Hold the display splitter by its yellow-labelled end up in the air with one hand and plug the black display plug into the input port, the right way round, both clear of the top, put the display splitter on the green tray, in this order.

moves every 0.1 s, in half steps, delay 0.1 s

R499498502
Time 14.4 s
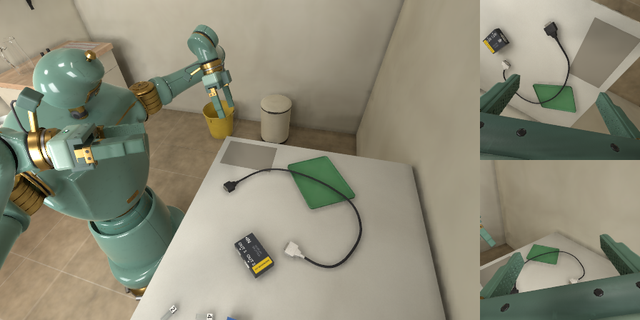C546 R452572337593516533536464414110e378608267 L483619421526591467519529594110e467611497

R507506498503504503500 L500506497501496506500
R518516494505512507500 L502518491501492511500
R533532491508520512500 L505532484502486520500
R542544490512526517500 L509542479504482527500
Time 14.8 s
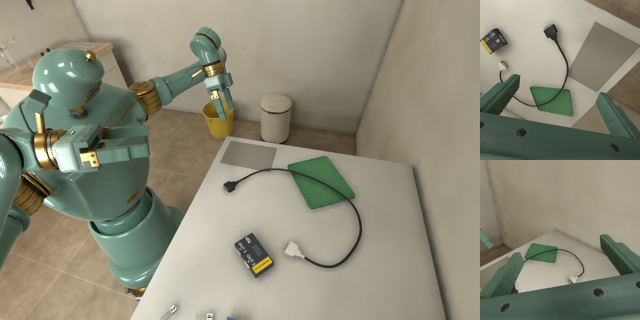C546 R455574336594518528533467411110e379608267 L484621419522592468513529595110e468612496

R543554488513530518500 L509548476503480531500
R540560489513532518500 L509550473503478531500
R535566492515532520500 L509550473505478532500
R529570493515532520500 L509548473505478532500
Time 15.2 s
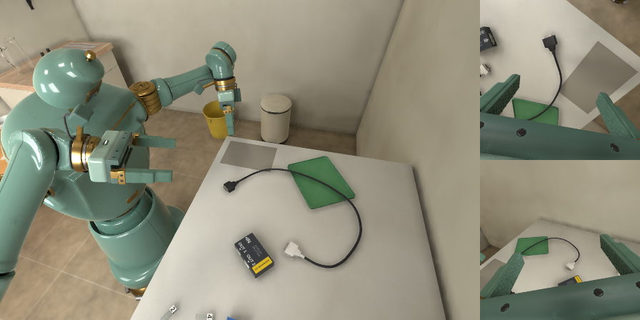C546 R464586334595529510516480403110e384606270 L486632414504596473492527596110e472616490

R525570492513532518500 L507548475503478531500
R525568492513532518500e525480517 L507548475503478531500
R526566493515532520500e521466519 L509548473503478531500
R530564491515530520500e523462526 L507550472503478531500
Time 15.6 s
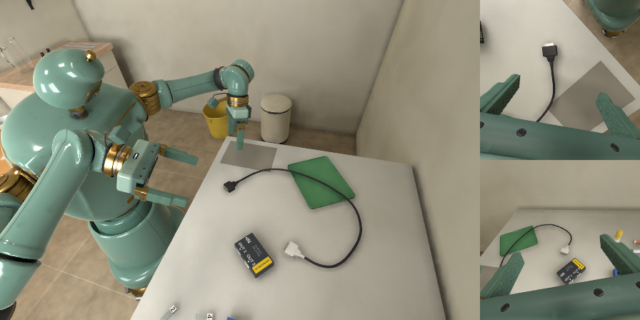C546 R470601332590542492495491400110e391603274 L488642408485596475471520593110e476622484

R530564491515530520500e523460529 L505552471503478531500
R532562492515532520500e526464529 L502556468503478531500
R532562492513532518500e532468536 L499566466503478531500
R532562492514530521500e532474536 L493576464503480528500
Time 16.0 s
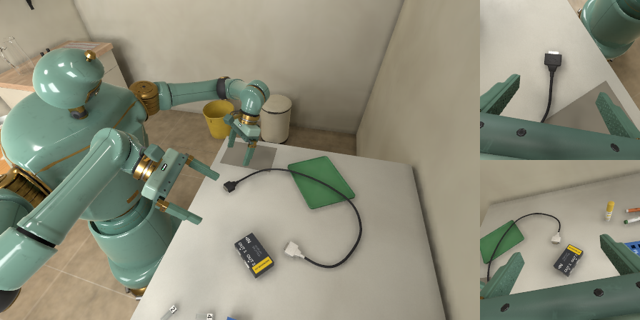C546 R477615330580556477472500404110e396596280 L489654402467591473452508588110e478629477

R529560493515530520500e532482536 L485570467501486521500
R528560494513530518500e537490540 L482556475500492513500
R529562495513530518500e539496541 L486534486
R531562494515530520500e540508540 L494514495500498500500
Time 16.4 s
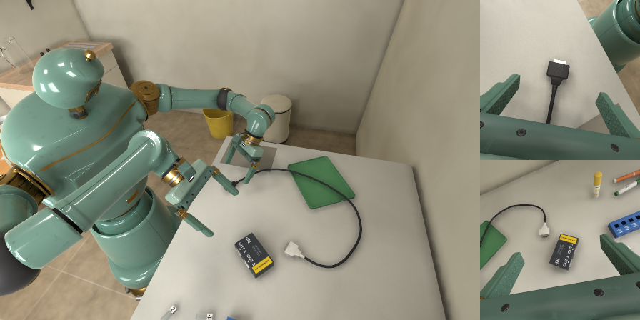C546 R484629328564569467451504413110e403592288 L487668395457586471444500583110e477639473

R531562494516530518500e540520537
R529562495515530517500e541530538
R531566494513532518500
R531572494515530520500 L499498502
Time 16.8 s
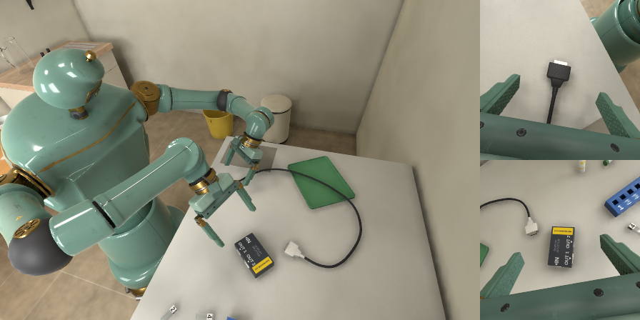C546 R491643326545581463432505427110e412595296 L486669395457586471444500583110e477641472

R532580490513528518500
R534590484513528516500
R531584481508520512500
R522568482505512507500
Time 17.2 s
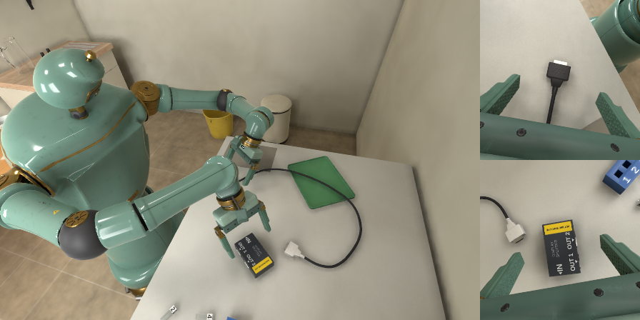C546 R498661324525590464417501444110e421606306 L486669395457586471444500583110e477641473

R511540486
R503516493
R500502500501500498500
R499498502
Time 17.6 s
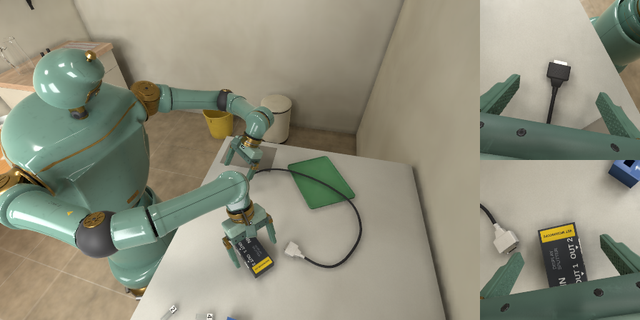C546 R501668321523591464415500447110e423613310 L486669395457586471444500583110e477641473

R500498500500500500500
hold
R500500500500500500477 L498500499500500500460
R505512494 L491510492500500500460
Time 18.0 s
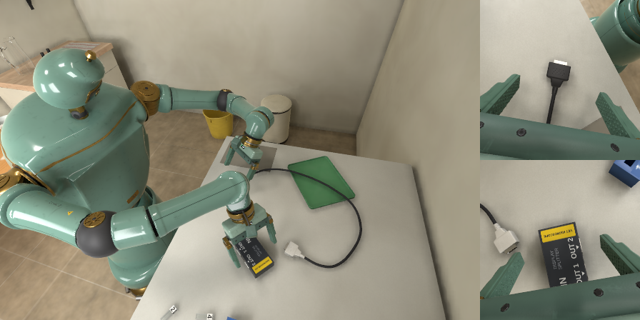C546 R501668321522591464415500447107e423613310 L486669395457586471444500583110e477641473

R510524488 L484520485500500500460
R514534483500498500500 L481528482500500500490
R514538480 L480532484
R511534483 L480530486
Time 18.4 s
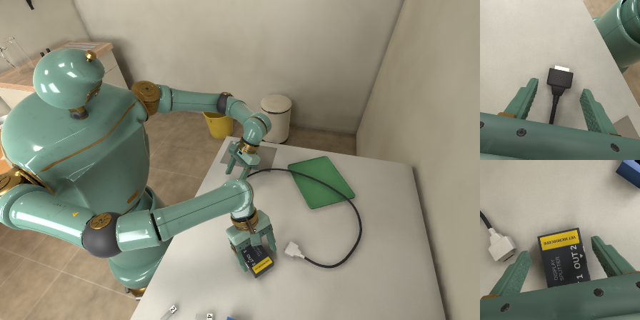C546 R504674318522591465416500446087e424616311 L483674392457586471444500583061e476643471

R507528488 L483526489
R505522491 L488520493
R502516494 L493514497
R500508497 L496506499
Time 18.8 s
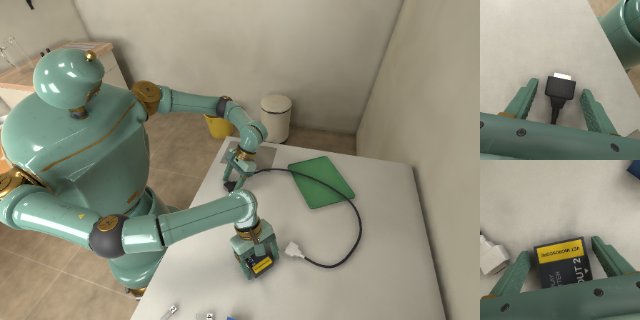C546 R505680316522591465416500446087e424621313 L480679390457586471444500583061e475647470

hold
hold
R500500500500500500460 L497498500500498500460
R500500500500500500460 L497498500500498500460
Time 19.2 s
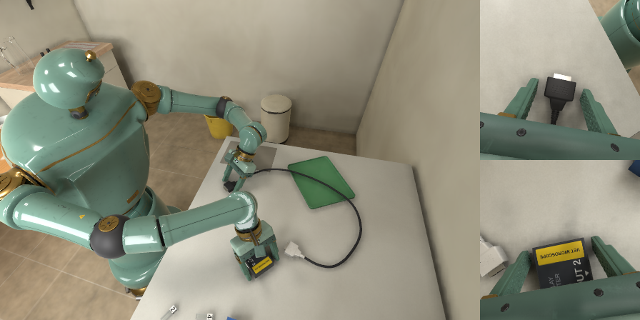C546 R505681316522591465416500446086e424621313 L480680390457586471443500582061e475648470

R498500499500500500460 L500500500500500500460
R497500500500500500490 L500500500500500500490
R498500499500500500490 L500500500500500500490
R500500500500500500490 L499500502500500500490
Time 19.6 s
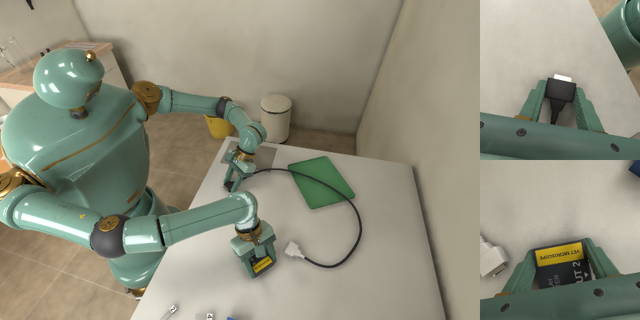C546 R505681316523591465416500446065e424621313 L480680390457586470443500582038e475648470

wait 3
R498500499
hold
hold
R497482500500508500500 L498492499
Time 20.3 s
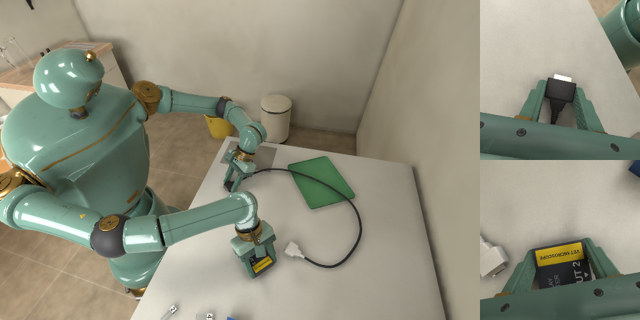C546 R505681316522591464416500446065e424621313 L480680390457585470443500582038e475648471

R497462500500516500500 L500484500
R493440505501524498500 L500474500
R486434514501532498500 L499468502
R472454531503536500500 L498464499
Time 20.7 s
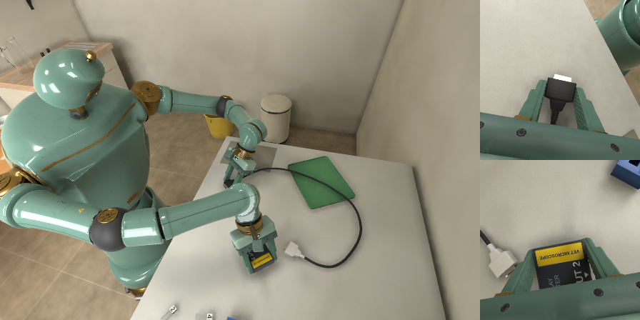C546 R505672316518591462409501458065e425617315 L480676390457586470443500582040e476647470

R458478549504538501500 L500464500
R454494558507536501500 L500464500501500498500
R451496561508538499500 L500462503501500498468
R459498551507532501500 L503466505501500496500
